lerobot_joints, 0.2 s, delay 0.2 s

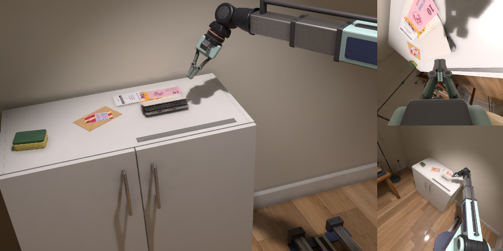R joints 59 89 122 126 33 -71 59, 552 -607 117, 60 0 -80, -67 55 -50, 0. Torso joints 617. Base. Camera 944 721 770, -23 -82 -53, -95 30 -5
{"j1.pos": 58.8, "j2.pos": 89.3, "j3.pos": 121.7, "j4.pos": 126.4, "j5.pos": 32.6, "j6.pos": -71.2, "j7.pos": 59.1, "grip.pos": 0, "t1.pos": 617.4, "forward.pos": 0.0, "left.pos": 0.0, "turn_left.pos": 0.0}

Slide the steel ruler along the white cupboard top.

{"j1.pos": 53.7, "j2.pos": 88.8, "j3.pos": 84.9, "j4.pos": 89.5, "j5.pos": 32.2, "j6.pos": -67.8, "j7.pos": 100.0, "grip.pos": 0, "t1.pos": 617.4, "forward.pos": 0.0, "left.pos": -0.2, "turn_left.pos": 0.0}
